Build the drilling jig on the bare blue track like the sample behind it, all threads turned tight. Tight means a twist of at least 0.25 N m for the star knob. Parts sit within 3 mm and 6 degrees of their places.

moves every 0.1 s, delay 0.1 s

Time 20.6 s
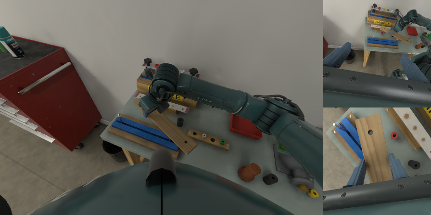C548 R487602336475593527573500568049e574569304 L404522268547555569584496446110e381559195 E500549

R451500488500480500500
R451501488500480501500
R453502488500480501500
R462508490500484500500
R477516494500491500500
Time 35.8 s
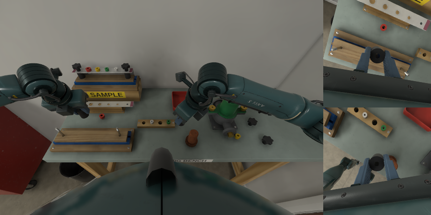C548 R514598323479596520570500571028e599565295 L423598333495594533599500515028e371545267 E500549

R443500498500495500500 L454496474500495500500
R443500498500495501500 L454501474500494500500
R443500498500495501500 L458506475500495500500
R443500498500494501500 L472514483500497500500
R444499498501493501500 L486519491
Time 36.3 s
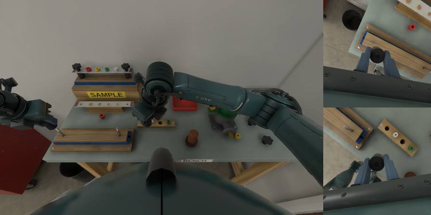C548 R483598323478596518563500578028e571566307 L400598320492594533597500524028e365536241 E500549

R446501498501491500500 L496513498
R451503498500489500500
R468512498500492501500 L500500500
R486520499
R497516500
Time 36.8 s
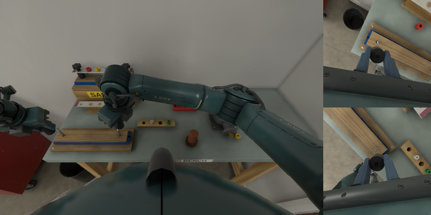C548 R460601322475596515551500586028e548563308 L398603319492594533597500525028e365535238 E500549

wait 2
R500500500
hold
R499501501 L500501502
R497502502 L500502504
R496502502 L499503506
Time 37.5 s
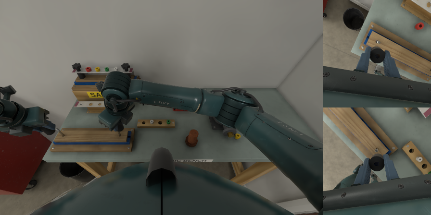C548 R460604322475596515551500586028e547565308 L398603320492594532597500525028e365535238 E500549

R496502502 L499502506
R497502503 L499502505
R497503503 L499502505
R496503502 L499503505
R496502502 L499503505
